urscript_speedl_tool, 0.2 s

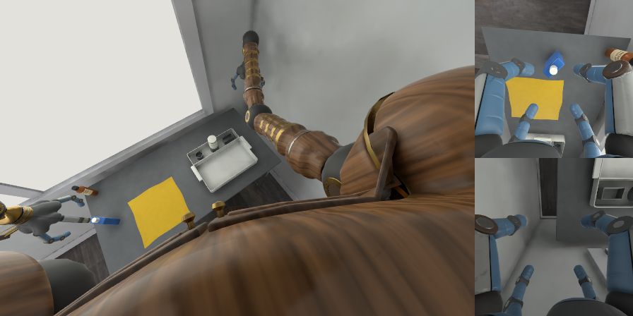R 65 741 820, 0 100 0, -99 0 16, 134, tips 0 -77 179, 77 0 179, 0 77 179, -77 0 179. L -744 772 44, 1 100 0, -100 1 10, 103, tips 0 61 179, 61 0 179, 0 -62 179, -62 0 179. Base. Camera 1031, 0 91 41, 100 0 0

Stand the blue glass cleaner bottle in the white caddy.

speedl(in_tool([0.001, 0.000, 0.090, 0.00, 0.00, 0.00]), a=5) # right
rq_move(79) # right
set_thumb([0.000, 0.000, 0.000]) # right
set_index([0.000, 0.000, 0.000]) # right
set_middle([0.000, 0.000, 0.000]) # right
set_ring([0.000, 0.000, 0.000]) # right
speedl(in_tool([0.002, 0.001, 0.088, 0.00, 0.00, 0.00]), a=5) # left
rq_move(120) # left
set_thumb([0.000, 0.000, 0.000]) # left
set_index([0.000, 0.000, 0.000]) # left
set_middle([0.000, 0.000, 0.000]) # left
set_ring([0.000, 0.000, 0.000]) # left
set_base([0.000, 0.000, 0.00])
